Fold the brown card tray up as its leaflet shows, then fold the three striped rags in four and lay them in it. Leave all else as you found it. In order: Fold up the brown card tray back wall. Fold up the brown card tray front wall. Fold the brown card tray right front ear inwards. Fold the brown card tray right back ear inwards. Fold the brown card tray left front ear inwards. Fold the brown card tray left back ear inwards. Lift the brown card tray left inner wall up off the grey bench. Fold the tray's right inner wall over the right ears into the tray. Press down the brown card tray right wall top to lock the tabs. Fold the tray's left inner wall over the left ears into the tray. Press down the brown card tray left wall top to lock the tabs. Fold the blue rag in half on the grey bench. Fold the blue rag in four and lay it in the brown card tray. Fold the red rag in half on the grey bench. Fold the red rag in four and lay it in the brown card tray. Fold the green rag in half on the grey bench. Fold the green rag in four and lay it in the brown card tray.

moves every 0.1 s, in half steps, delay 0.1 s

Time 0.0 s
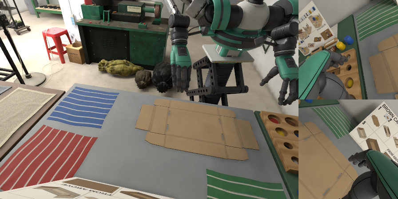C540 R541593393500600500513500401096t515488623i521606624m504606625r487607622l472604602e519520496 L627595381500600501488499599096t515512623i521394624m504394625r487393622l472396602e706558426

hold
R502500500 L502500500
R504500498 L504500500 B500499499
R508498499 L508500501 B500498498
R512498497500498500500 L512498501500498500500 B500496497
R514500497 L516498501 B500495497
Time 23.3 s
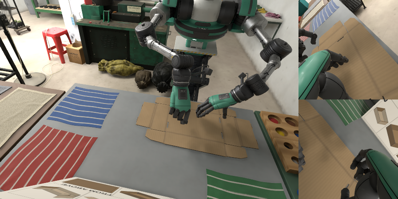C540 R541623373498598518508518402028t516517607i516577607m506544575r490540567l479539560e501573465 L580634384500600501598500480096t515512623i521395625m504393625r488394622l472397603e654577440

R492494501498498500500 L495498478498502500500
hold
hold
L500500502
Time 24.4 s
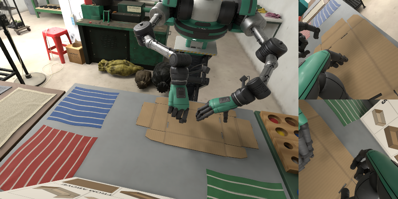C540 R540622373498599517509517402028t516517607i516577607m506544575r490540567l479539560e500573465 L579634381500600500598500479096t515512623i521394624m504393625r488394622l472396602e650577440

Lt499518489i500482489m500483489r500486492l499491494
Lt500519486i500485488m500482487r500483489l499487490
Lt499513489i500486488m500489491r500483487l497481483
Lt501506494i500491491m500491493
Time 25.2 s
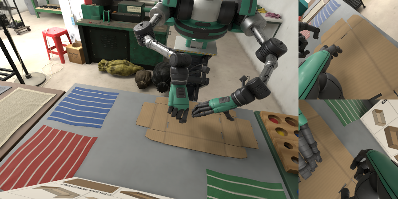C540 R540622373498599517509517402028t516517607i516577608m506544575r490540567l479539560e500573465 L579634381500600500598500479096t515536607i521370607m504369609r487370605l470376585e650577440

Rt540527501i502534507m498512533r500500517l500499507
Rt550547489i504550499m497556550r496528548l496509531
Rt538561474i508549488m498600526r491580546l486542544
Rt507562467i508530487m500597493r493599516l479578522
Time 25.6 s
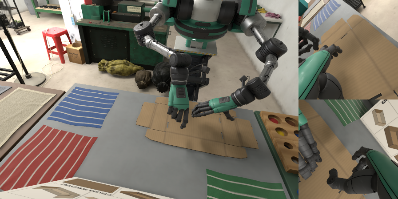C540 R540622373498599517509517402036t569559600i520626610m503594627r486565615l476547591e500573465 L579634381500600500598500479096t515536606i521370607m504369609r487369605l470376585e650577440

Rt488545474i507513491l483571499
Rt488521486i504504496m501519485l490539486
Rt494505497i501492504m501500500r501506495l499511492
Rt501498501i498470512m500477514r501490506l501498501
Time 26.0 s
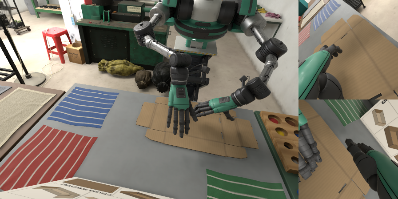C540 R540622373498599517509517402028t561602574i526638602m504652604r483639604l457616591e500573465 L579634381500600500598500479096t515536606i521370607m504369609r487369605l470376585e650577440

Rt503496504i497453507m500451515r503466511l505482508
Rt503495505i498454498m500441504r503449505l508463506
Rt503496503i499471493m500460496r503455497l508461499
Rm500481495r501473491l505471492
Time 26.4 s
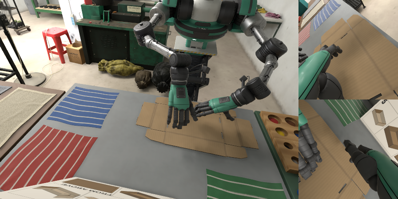C540 R540622373498599517509517402000t564597579i523585607m504591615r486589612l466582598e500573465 L579634381500600500598500479096t515536606i521370607m504369609r487369605l470376585e650577440

Rt501499501i500496498m500493496
Rr500496497
L500506500
L500530500502500502500
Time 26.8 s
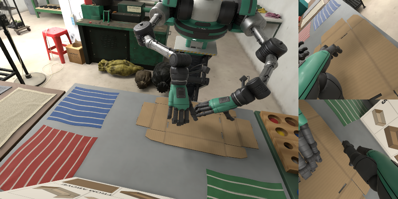C540 R540622373498599517509517402000t565596580i523581605m504584611r487578606l468569591e500573465 L579634381500600500598500479096t515536606i521370607m504369609r487369605l470376585e650577440

L500552500
L500546500
L500522500
L500508500
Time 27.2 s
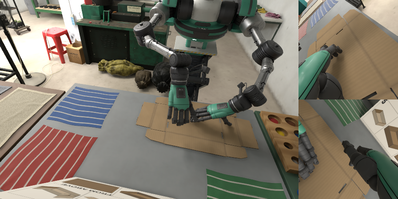C540 R540622373498599517509517402000t565596580i523581605m504584611r487578606l468569591e500573465 L579642381499600501598501479096t515536606i521370607m504369609r487369605l470376585e648580440

L500508502
hold
Lm500501500
L500504500500500500500t500500501
Lm501501500
hold
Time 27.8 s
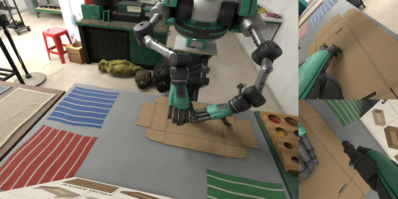C540 R540622373498599517509517402000t565596580i523581605m504584611r487578606l468569591e500573465 L579643381499600500598501479096t515537606i521370607m504369608r487369605l470376585e647581441

L502504506t500499501e510496499
L501504516e522498501
L500504524e530502508
L500504528
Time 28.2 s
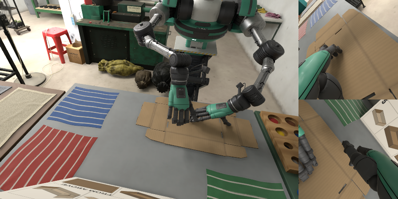C540 R540622373498599517509517402000t565596580i523581605m504584611r487578606l468569591e500573465 L579643383499600500598501479096t514537606i521370607m504369607r487369605l470376585e651580441

L500504530500498500500t502499501
L500504528
L500504528t503499501m500502501
L500504528
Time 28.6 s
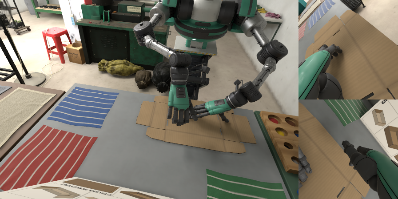C540 R540622373498599517509517402000t565596580i523581605m504584611r487578606l468569591e500573465 L579643388499600500598501480096t514537606i521370607m504369607r487369605l470376585e656581442

L501504522
L501504512m501502502
Lt502499501
hold
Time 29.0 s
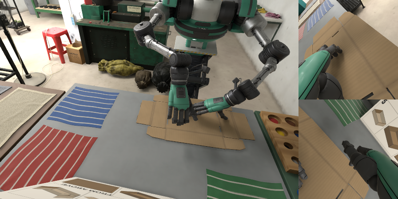C540 R540622373498599517509517402000t565596580i523581605m504584611r487578606l468569591e500573465 L579642391499600500598501480096t515537606i521370607m504370608r487369605l470376585e658581443

hold
Lt500499500i503502503m500491495r497503505l491499498
Lt500499500i505493495m500487491r496499502
Lt500500501i504492494m501492497r497498500
L502502502t501500501i505488489m500498502r498494497l497498497
Li502493494m500501504r499495497
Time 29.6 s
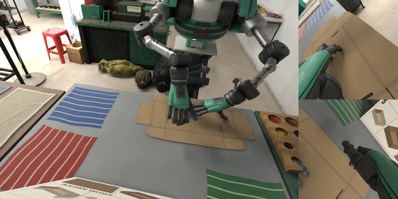C540 R540622373498599517509517402000t565596580i523581605m504584611r487578606l468569591e500573465 L579643391499600500598501480096t514537605i525365604m504359602r484369607l462377585e658582443

Li501496497m500499501r499495498
Li499498499m500497499r500495497
Li499498499m500496499r500495497
Lm500496499r500495496
Lm500496499r499495495
Lm500496498
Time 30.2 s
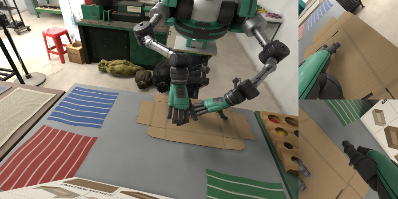C540 R540622373498599517509517402000t565596580i523581605m504584611r487578606l468569591e500573465 L579643391499600500598501479096t514537606i527356597m504355604r483358600l461375583e658581443

Lm500496497
Lm500495497l500500499
hold
L502504500500498500500m500497498
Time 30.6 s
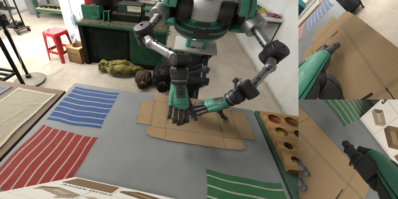C540 R540622373498599517509517402000t565596580i523581605m504584611r487578606l468569591e500573465 L579643391499600500598501479096t514537606i527356597m504349601r482355597l461376584e658581443

L502506500500498498500l499498497
L500508502500500496500m500499499
hold
hold
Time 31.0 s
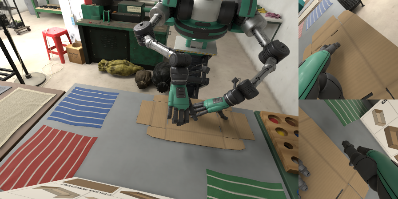C540 R540622373498599517509517402000t565596580i523581605m504584611r487578606l468569591e500573465 L579643391502600499598498480096t514537606i527356597m504347599r482355597l461376584e657581443

L502504500
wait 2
L501504512
L501504522
L500504530
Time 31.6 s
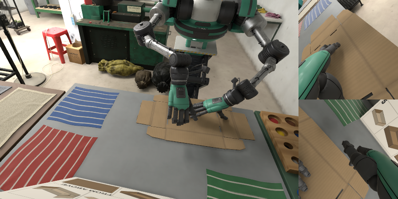C540 R540622373498599517509517402000t565596580i523581605m504584611r487578606l468569591e500573465 L579643391502600499598498480096t514537606i527356597m504347599r482355597l461376584e658581443

L500504530
L500504530
L500504528502502502500
L500504530
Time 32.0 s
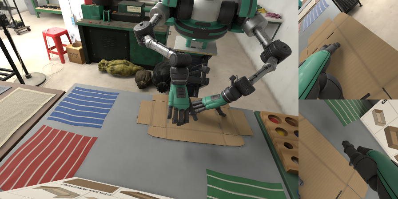C540 R540622373498599517509517402000t565596580i523581605m504584611r487578606l468569591e500573465 L579643398502600499598498479096t513537606i527356597m504347599r482355597l461376584e662582445

L500504530
L500504530
L500504530
L500504528500500502500
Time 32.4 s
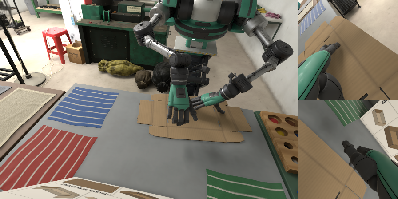C540 R540622373498599517509517402000t565596580i523581605m504584611r487578606l468569591e500573465 L579643402502600499598498478096t513537606i527356597m504347599r482355597l461376584e665582446

L500504528
L500504530
L500504530502502502500e516496505
L500504530
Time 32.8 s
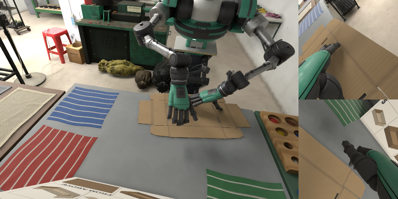C540 R540622373498599517509517402000t565596580i523581605m504584611r487578606l468569591e500573465 L578643408502600499597498478096t513537606i527356597m504347599r482355597l461376584e668582447

L500504528
L501504520
hold
hold
